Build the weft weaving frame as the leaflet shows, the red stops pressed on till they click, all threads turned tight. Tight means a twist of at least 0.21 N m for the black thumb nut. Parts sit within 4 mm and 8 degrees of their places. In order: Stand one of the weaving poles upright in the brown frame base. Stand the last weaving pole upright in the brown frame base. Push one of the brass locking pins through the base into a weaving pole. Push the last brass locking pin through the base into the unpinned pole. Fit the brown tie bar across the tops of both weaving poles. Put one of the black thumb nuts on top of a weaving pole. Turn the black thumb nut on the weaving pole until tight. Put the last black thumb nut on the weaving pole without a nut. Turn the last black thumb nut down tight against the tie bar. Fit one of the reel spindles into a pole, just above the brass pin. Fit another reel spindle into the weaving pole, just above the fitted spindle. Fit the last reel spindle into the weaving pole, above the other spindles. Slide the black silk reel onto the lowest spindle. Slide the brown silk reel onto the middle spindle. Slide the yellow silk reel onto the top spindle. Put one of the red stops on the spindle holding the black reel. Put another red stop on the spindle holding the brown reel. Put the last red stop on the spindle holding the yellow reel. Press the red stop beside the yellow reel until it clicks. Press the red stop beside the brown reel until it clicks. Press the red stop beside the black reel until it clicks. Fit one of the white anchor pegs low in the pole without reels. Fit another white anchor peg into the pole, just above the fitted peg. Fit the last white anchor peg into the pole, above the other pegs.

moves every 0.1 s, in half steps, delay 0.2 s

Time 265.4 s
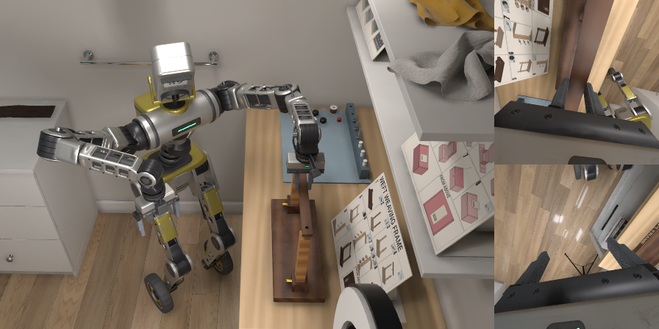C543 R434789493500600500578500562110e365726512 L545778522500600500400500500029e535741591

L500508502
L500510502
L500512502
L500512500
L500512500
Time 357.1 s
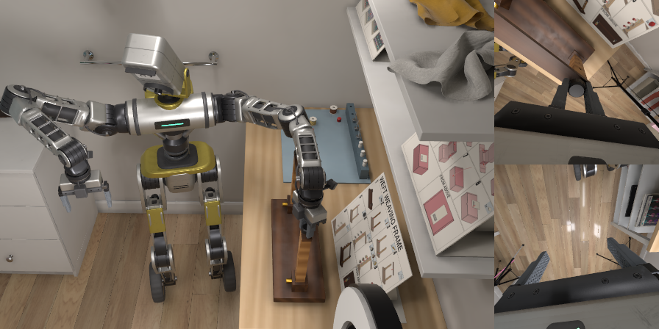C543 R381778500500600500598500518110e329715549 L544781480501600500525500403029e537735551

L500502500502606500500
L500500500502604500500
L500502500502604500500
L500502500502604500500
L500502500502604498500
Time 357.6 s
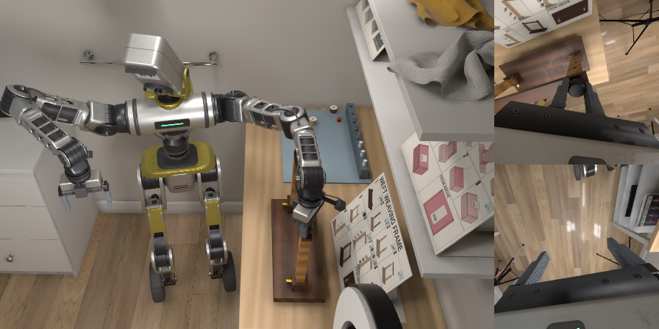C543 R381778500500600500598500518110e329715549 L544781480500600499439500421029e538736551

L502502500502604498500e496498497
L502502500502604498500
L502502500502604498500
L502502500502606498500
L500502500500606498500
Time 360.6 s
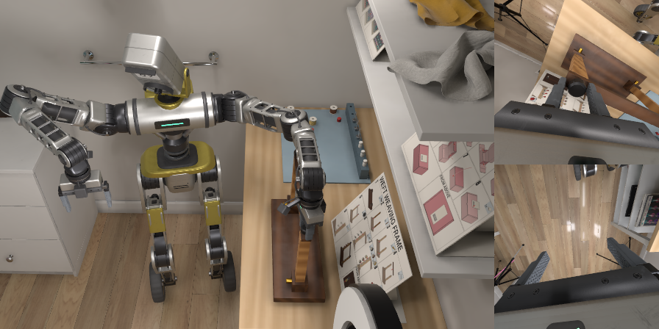C543 R381778500500600500598500518110e329715549 L544781480500600500456500590041e538738551

L500500500500394500500
L500500500500394498500
L500500500498396498500
L500500500498396500500
L500500500498396500500e498490502
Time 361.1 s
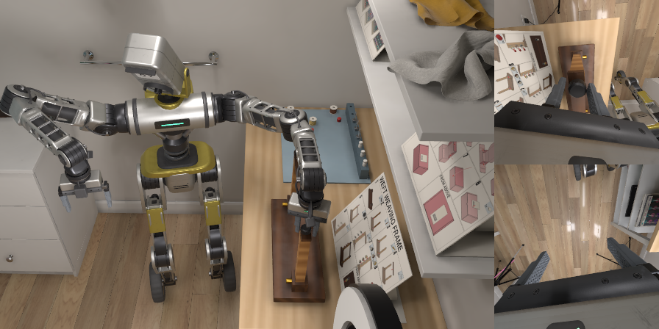C543 R381778500500600500598500518110e329715549 L544781480501600501401501511041e538737551

L500500500500396500500
L500498500500396500500
L500500500500396500500
L500500500500396500500
L500500500498396500500
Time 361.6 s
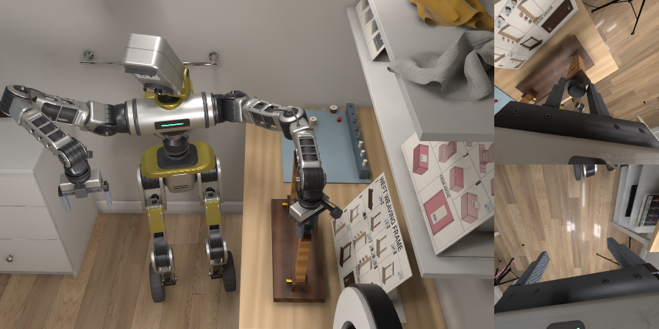C543 R381778500500600500598500518110e329715549 L544781480500600500436501423041e537736551

L500500500498396500500
L500500500500396500500
L500500500500396500500
L500500500500396500500
L500500502500396500500e496490501
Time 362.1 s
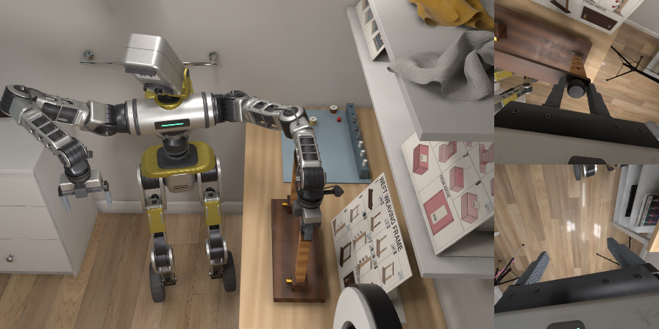C543 R381778500500600500598500518110e329715549 L544781480500600500520500402041e537735551

L500500500500396500500
L500500500500402500500
L500500500500440500500
L500500500500480500500
hold
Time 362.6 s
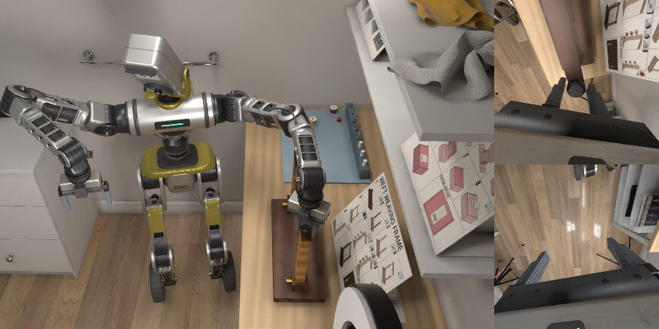C543 R381778500500600500598500518110e329715549 L544781480501600500594500467041e536733551

hold
L500500500500544500460
L500500500500586500500
L500502500500602500500
L500502500502602500500
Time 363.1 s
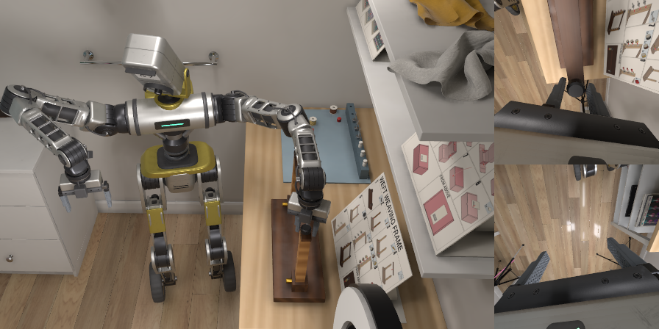C543 R381778500500600500598500518110e329715549 L544781480501600500587500450029e536734551

L502502500502602500500
L500502500502602500500
L500502500502602500500
L500502500502604500500
L500502500502604498500
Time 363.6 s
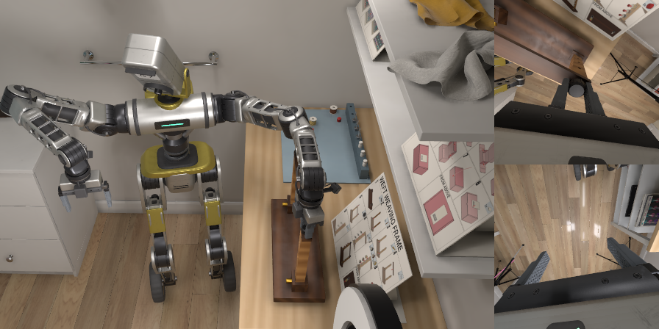C543 R381778500500600500598500518110e329715549 L544781480500600500507500400029e537736551

L500502500502602498500e498498500
L502502500502602498500
L502502500502602498500
L502502500502602498500
L502502500502602498500
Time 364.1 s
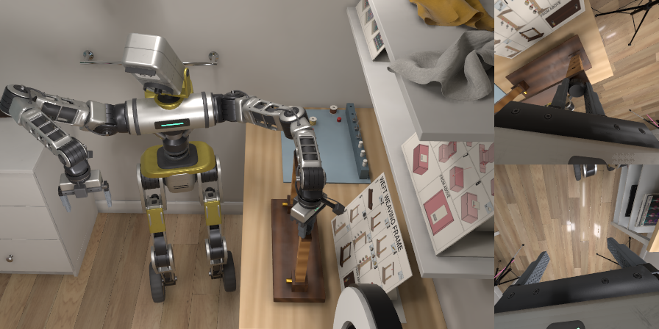C543 R381778500500600500598500518110e329715549 L544781480500600500421500439029e538736551

L502502500502602498500
L502502500502602498500
L502502500500604498500
L502502500500604498500
L502502500500602498500
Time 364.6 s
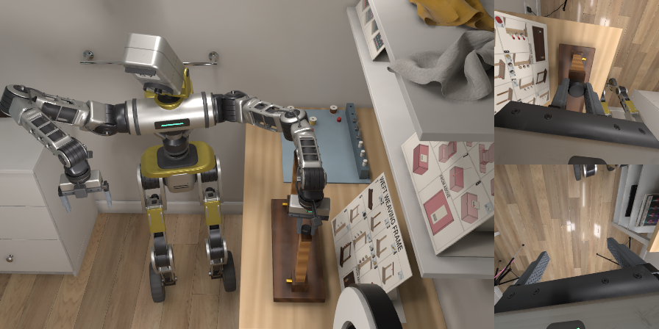C543 R381778500500600500598500518110e329715549 L544781480499600500405499531029e538738551

L502502500500602498500
L502502500500602498500
L502502500500602498500e498496498
L500502498500602498500
L500502498500602498500
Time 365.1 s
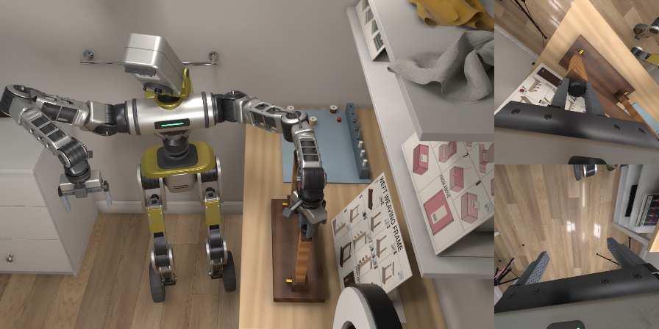C543 R381778500500600500598500518110e329715549 L544781480500600500473500596029e538738551

L502502500500604498500
L502502500500604498500
L502502498500602498500
L502502498500594498500
L502502498500560498500
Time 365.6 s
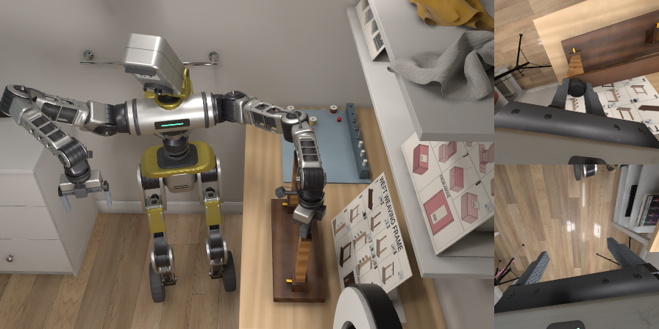C543 R381778500500600500598500518110e329715549 L544781480500600500565500576029e538739551

hold
hold
hold
L500502500500466498511
L500502500500430498500
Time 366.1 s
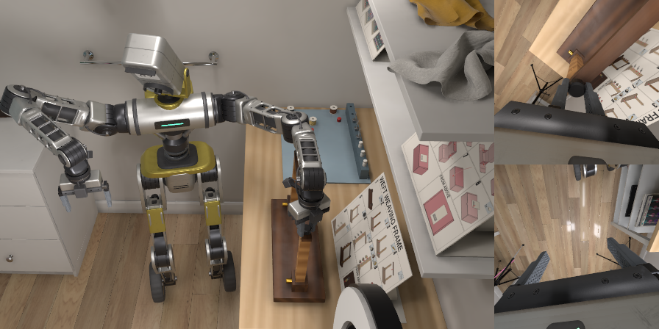C543 R381778500500600500598500518110e329715549 L544781480500600500587500549029e538740551

L502502500500418498500
L500498500500418498500
L498498500498418500500e498490498
L498500498498418500500
L500500500500418500500
